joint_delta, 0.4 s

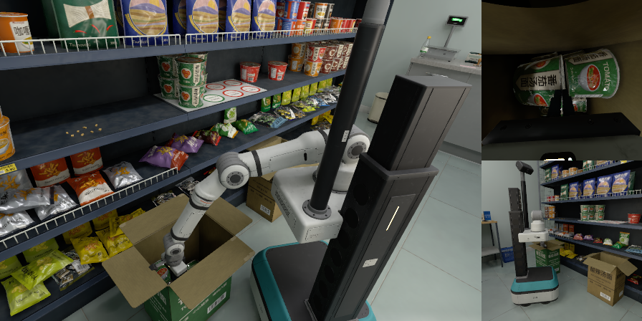R joints -88 98 56 -11 24 -25, 104 603 311, 8 5 -100, 84 53 9, 4. Torso joints 366. Base. Camera -624 585 1330, 81 -25 -52, -25 -96 8

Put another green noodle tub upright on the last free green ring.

R503384631505487494496 B500500500
